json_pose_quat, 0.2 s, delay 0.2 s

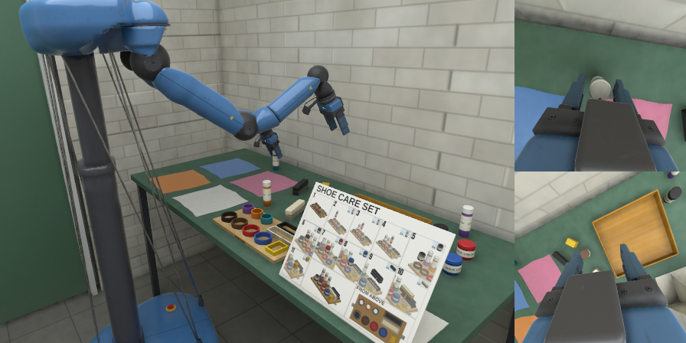R 748 -216 343, 44 0 -90, 0 -100 0, 71. L 748 355 88, 43 9 -90, 21 -98 0, 54. Base. Camera -69 -1400 680, 35 87 -33, 92 -38 -3
{"right": {"position": [0.748, -0.216, 0.343], "rotation": [0.001, 0.974, 0.000, 0.227], "gripper": 0.071}, "left": {"position": [0.748, 0.355, 0.088], "rotation": [0.023, -0.969, -0.101, -0.222], "gripper": 0.054}, "base": [0.000, 0.000, 0.000]}

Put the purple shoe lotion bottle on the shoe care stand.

{"left": {"position": [0.751, 0.355, 0.084], "rotation": [0.023, -0.969, -0.101, -0.223], "gripper": 0.049}}
